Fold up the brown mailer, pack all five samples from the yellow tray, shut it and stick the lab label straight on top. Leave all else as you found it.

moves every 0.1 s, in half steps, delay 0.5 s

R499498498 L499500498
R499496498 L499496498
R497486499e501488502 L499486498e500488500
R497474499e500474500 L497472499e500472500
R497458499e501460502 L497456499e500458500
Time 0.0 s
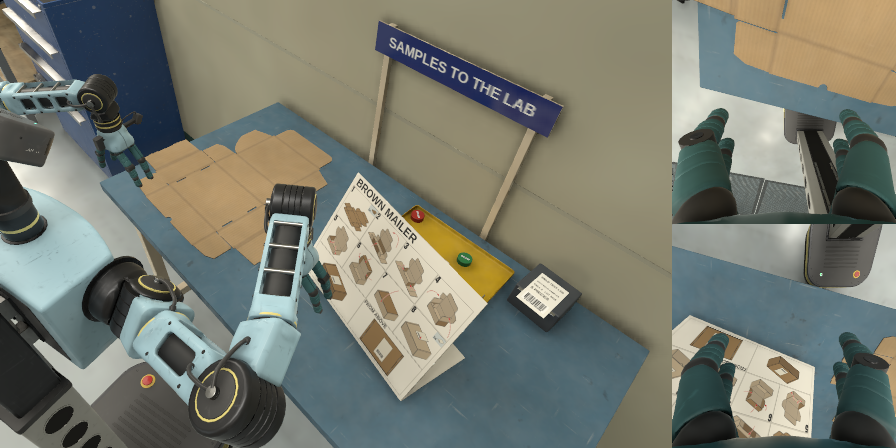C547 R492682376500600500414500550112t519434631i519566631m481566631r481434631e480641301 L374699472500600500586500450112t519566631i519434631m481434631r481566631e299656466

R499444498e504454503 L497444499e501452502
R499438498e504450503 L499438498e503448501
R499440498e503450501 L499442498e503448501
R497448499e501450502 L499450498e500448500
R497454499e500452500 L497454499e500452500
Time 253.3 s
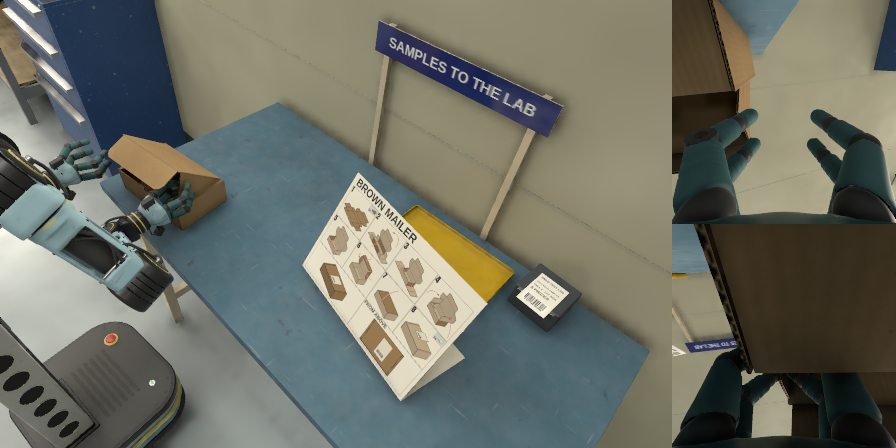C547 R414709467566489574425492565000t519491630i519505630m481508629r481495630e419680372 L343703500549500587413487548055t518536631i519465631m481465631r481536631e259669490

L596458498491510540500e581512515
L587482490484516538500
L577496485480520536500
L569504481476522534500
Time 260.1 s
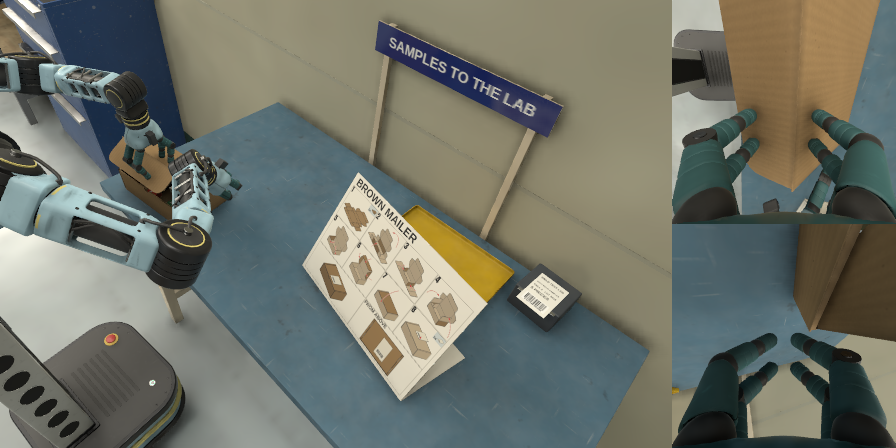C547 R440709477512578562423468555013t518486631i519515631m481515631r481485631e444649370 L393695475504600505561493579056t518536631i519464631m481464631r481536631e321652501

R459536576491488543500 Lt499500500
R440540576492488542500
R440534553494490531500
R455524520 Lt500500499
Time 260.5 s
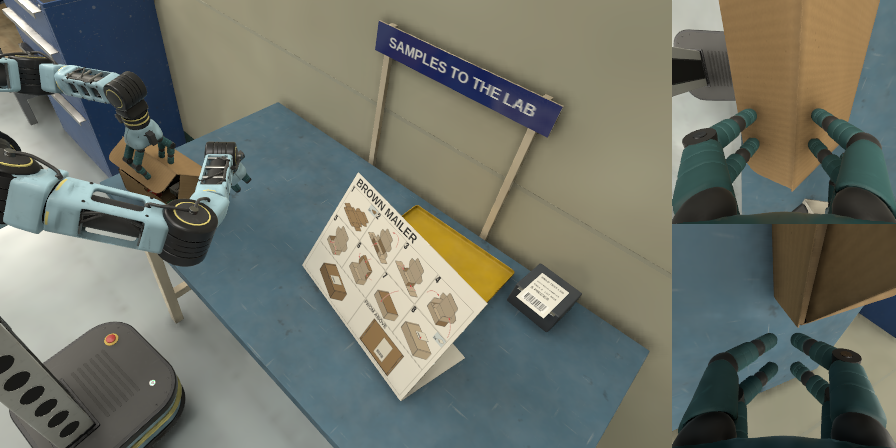C547 R441712488487581557427453549013t518486631i519515631m481515631r481485631e443650384 L393695475504600506561493579056t519536632i519464631m481464631r481536631e321652501

R472514494
R483508482 Lr500500499
R490506485500502500500
hold
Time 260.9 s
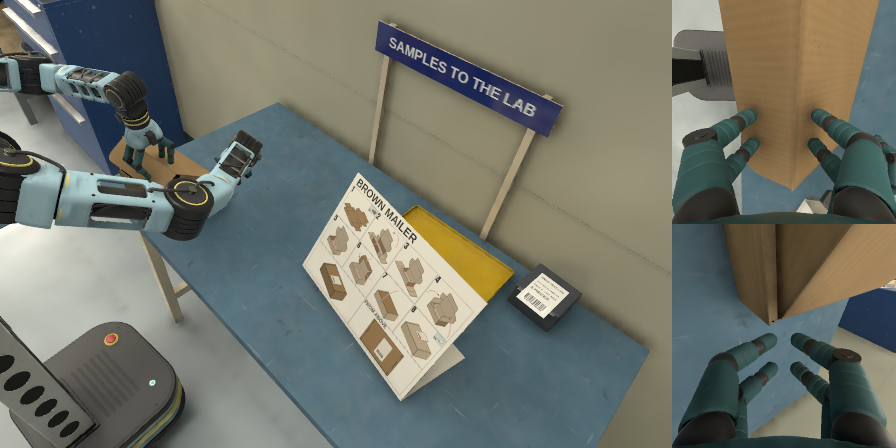C547 R434718501462577551437438547013t518486631i519515631m481515631r481485631e434656403 L393695475504600506561493579056t519536632i519464631m481463631r481536632e321651501

Rt500499500 Lr500499500
Lm500501500
R496498498 Lt500500501r500499500
hold
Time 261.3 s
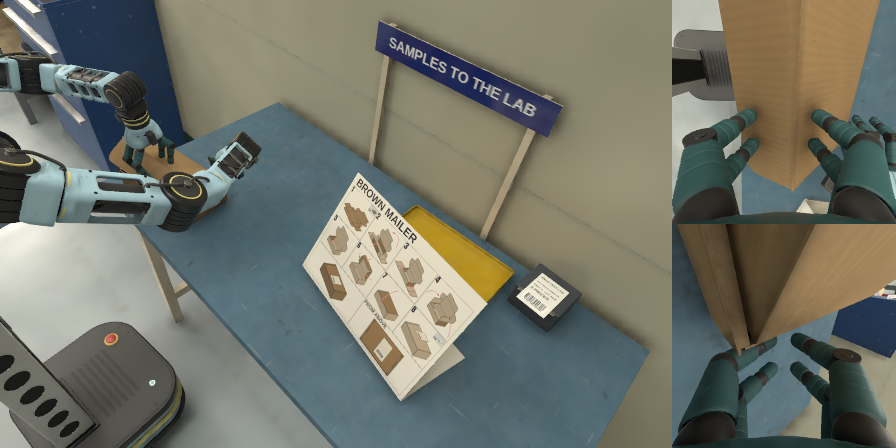C547 R429721501458576550439436546013t518486631i519515631m481515631r481485631e433657402 L393695475504600505561493579056t519536631i519464631m481463631r481537631e321652501

R489498496 L493508501509500493500
R482498494 L488520502522500483500t500499500
R482500494 L491530505528500478500r500499500
R486498496 L499534511527500479500
L508536517520500484500
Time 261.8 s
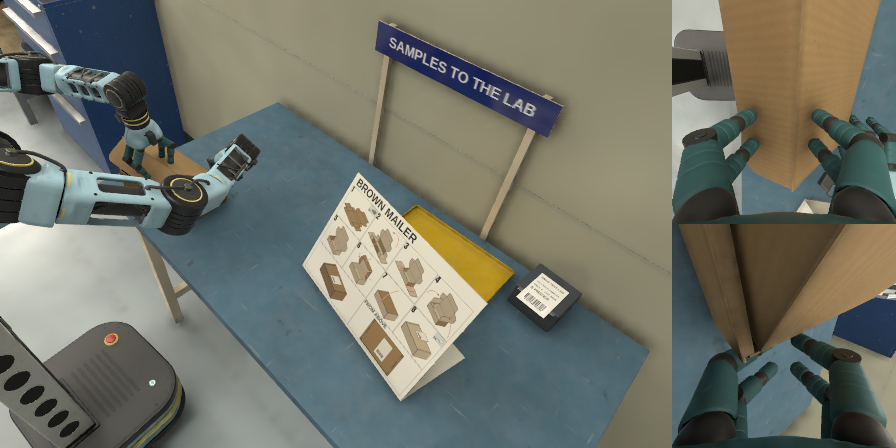C547 R429721500458576550439436547014t518485631i519515631m481515631r481485631e433658402 L393695475504600505561493579057t519536631i519464631m481463631r481536631e321652501

L513538520514500489500m500502500
L510530515r500501500
Rt500501501
hold
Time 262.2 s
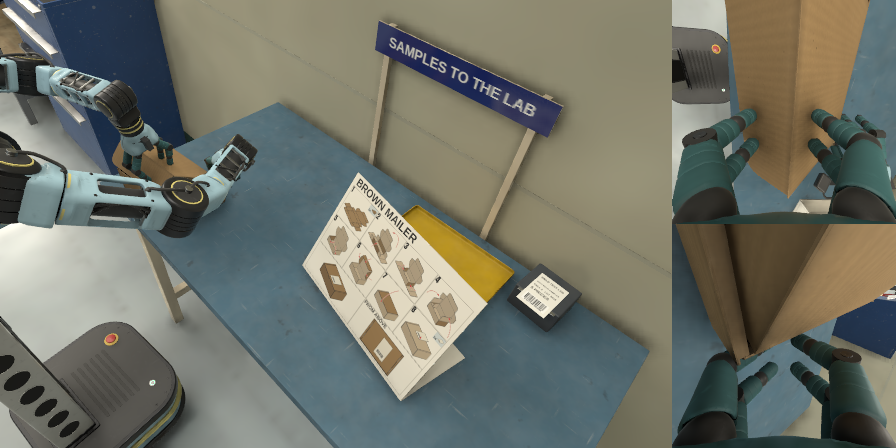C547 R427721500458576550439436547014t518484631i519515631m481515631r481485631e434658400 L392699476514597518559477577056t519536631i519464631m481463631r481536631e318653502

Rt501502500
Lm500503500
Lt500501499i500501500
L489510496508502494500
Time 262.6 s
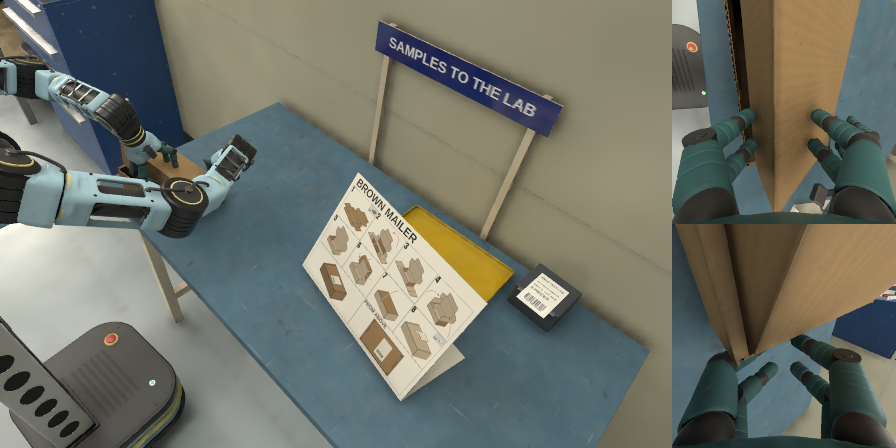C547 R427721500458576550439436546015t518484631i519515631m481515631r481485631e434658400 L395704479518595524558470576056t519536631i519463631m481463631r481536631e317654502

L480520488517504486500
Rt499502499 L475530482522504483500m500503500
L477536477520504484500t500499501i500502501m500503500r500499500
L481526479505502496500t500497501i500504500m500504500r500496500
L483512482486500511500t500492500i500509499m500509499r500489499
Rt500499500 L485500484472500522500m500508499r500488499
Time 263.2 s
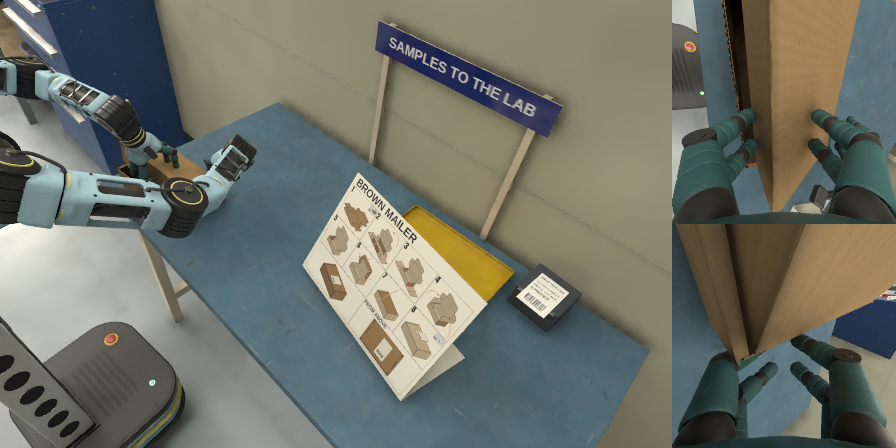C547 R427721500458576550439436546014t519485631i519515631m481515631r481485631e434658400 L394705478520594526558467575057t519537630i519463631m481463631r481537631e316655502

L485500484466500527500i500507499
L486510483472500522500t500493499i500507499m500507499r500491499
L485524481480500516500t500493499i500506499m500507499r500491499
L486536483489500509500t500497500i500502500m500502500r500494500
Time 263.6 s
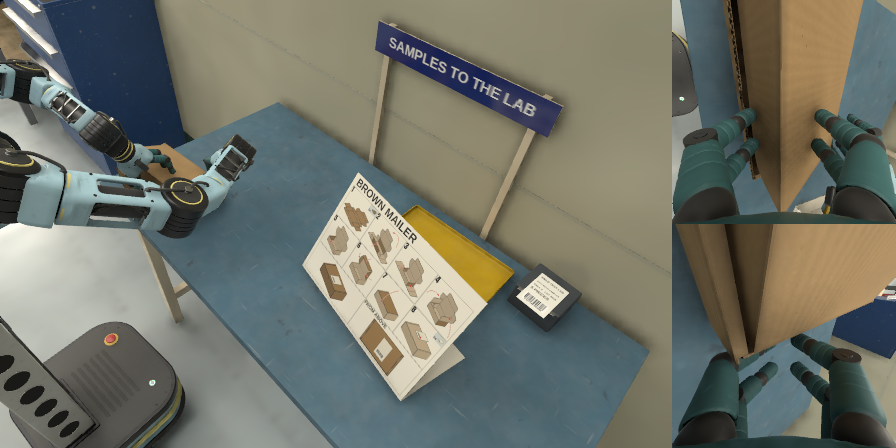C547 R427721500458576550439436547012t518486631i519515631m481515631r481485631e434658400 L391710475527590533557457570059t519539631i519464631m481464631r481539631e314657502

L487542487t500501500i500497500m500498500r500498500
L491534492t500504500i500495501m500494501r500502500
Lt500502500i500494501m500494501r500503500
L497508500t500506501i500491501m500491501r500508501
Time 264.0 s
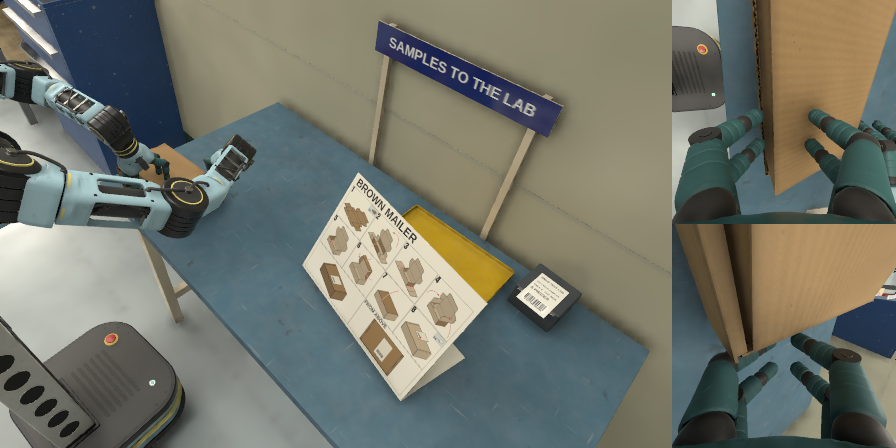C547 R427721500458576550439436547013t518486631i519515631m481515631r481485631e434658400 L389711473514598517561478576041t519531630i519473630m481473630r481531630e315658501

Lr500509501
Lt500505501r500509501
L498502501498500501500t500504500r500507500
Lr500501500
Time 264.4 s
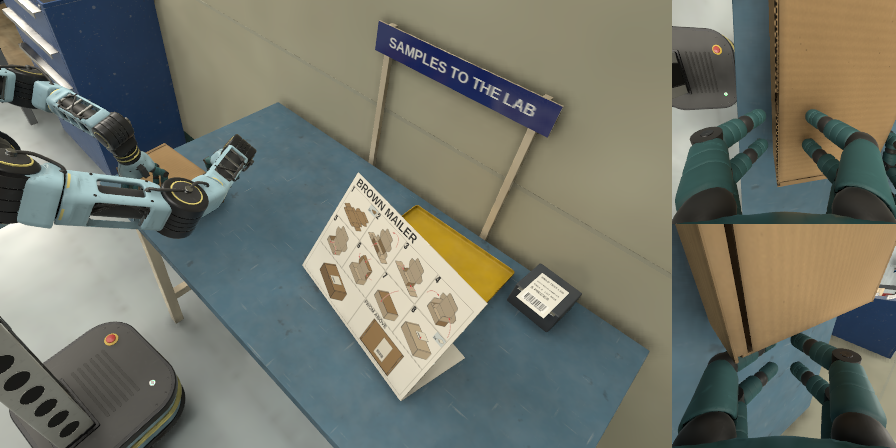C547 R427721500458576550439436547013t518486631i519515631m481515631r481485631e434658400 L387717470511598514562482577043t519531630i519472630m481472630r481530630e314660500

Lt500504500r500498500
R499498498 L498500501r500497500
R509488505 L500476500t500503501
R523474513502498499500t500496500i500504500m500503500r500496500 L498444501t500498501i500504500m500504500r500496500
